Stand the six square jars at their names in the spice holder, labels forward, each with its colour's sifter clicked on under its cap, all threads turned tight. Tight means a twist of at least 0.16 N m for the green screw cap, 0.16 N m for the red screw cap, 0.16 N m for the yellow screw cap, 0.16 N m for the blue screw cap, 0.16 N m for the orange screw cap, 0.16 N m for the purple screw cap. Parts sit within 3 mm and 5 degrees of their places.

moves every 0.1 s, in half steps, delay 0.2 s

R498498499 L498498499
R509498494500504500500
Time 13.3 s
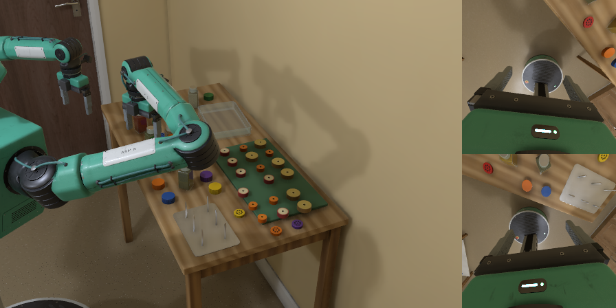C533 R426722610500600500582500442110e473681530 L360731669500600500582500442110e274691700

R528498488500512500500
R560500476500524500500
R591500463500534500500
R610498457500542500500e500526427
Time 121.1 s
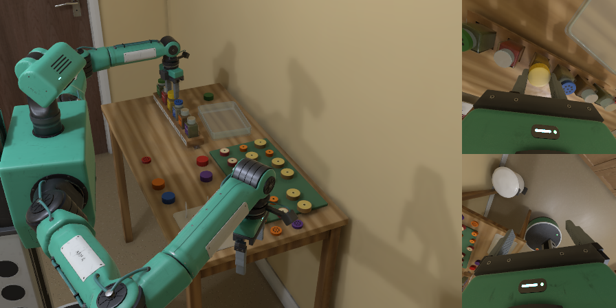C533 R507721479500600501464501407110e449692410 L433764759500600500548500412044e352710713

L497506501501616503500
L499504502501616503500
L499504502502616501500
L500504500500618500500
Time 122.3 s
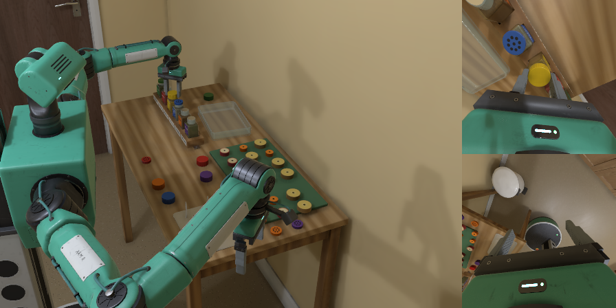C533 R507721479500600501464501407110e449692410 L433764760500600500415500553044e353711713

hold
L498502496500504500500
hold
L499502497500500500510
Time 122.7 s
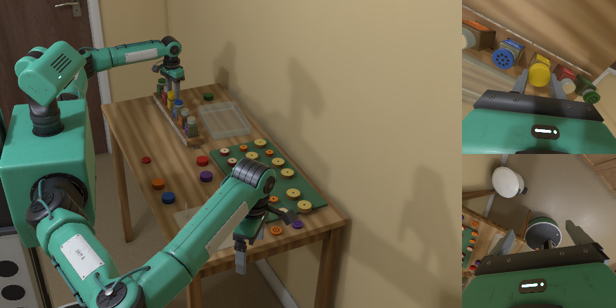C533 R507721479500600501464501407110e449691410 L433764760500600500434500575044e353710713

hold
L499502497500490500500
L497496498500452500500
L497496498500412500500
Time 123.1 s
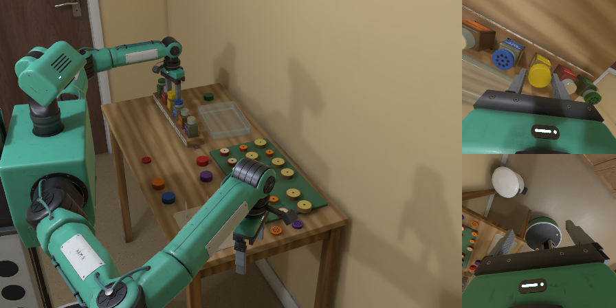C533 R508721479500600501464501407110e449691410 L434765760499600500432500573054e353710713

L498496499500394500500
L499498497500392500500
L497498498503392499500
L497498498503394499500
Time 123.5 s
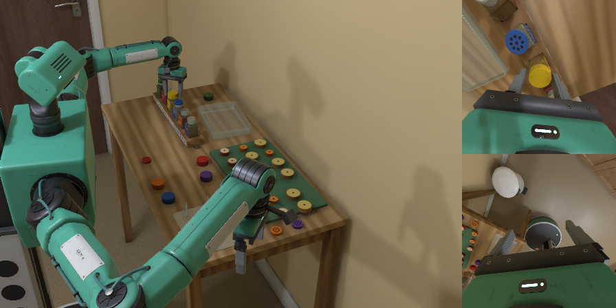C533 R507721479500600501464501407110e449691410 L434765760500600499400500508054e353711713

L498496499500392500500
L498498499500392500500
L499498497500392500500
L498498499500392500500
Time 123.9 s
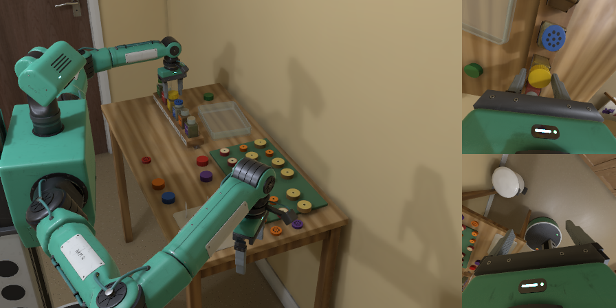C533 R507721479500600501464501407110e449691410 L433765760499600500434499425054e353710713

L497498498502392501500
L497498498502392501500
L497496498503392499500
L498498499501392498500
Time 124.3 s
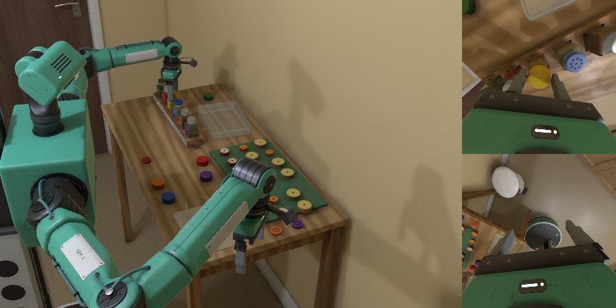C533 R507721479500600501464501407110e449691410 L433765760499600500500500400054e353711713

L498498499500394500500
L499498497500394500500
L499498497500392500500
L497496498502392501500
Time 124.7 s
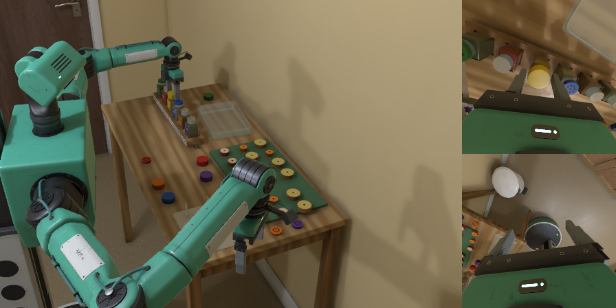C533 R508721479500600501464501407110e449691410 L433765760499600500580500440054e353711713

L497496498502392501500
L497498498501392498500
L498498499501392498500
L498498499502400501478
